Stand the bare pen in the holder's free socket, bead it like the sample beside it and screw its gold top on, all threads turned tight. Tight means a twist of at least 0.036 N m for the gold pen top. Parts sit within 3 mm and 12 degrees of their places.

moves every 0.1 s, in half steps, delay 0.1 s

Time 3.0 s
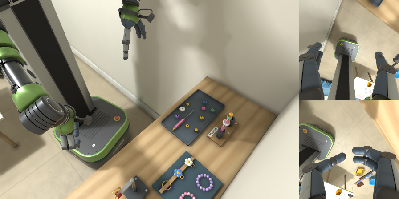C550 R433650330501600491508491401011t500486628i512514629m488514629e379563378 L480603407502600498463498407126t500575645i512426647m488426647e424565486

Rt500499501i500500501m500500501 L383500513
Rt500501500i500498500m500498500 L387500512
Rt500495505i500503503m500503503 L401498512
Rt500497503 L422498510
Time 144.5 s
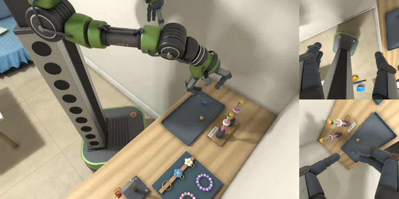C550 R551618358532595494405532496040t500471629i512528631m488528630e432561379 L508603442503600499530498405126t500575645i512426647m488426647e422562491

hold
hold
hold
hold
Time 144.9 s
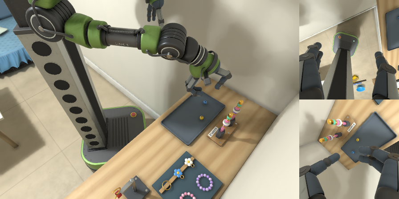C550 R551618358532595494405532496040t500471629i512528631m488528630e432561379 L508603442503600499530498405126t500575645i512426647m488426647e422562491

done
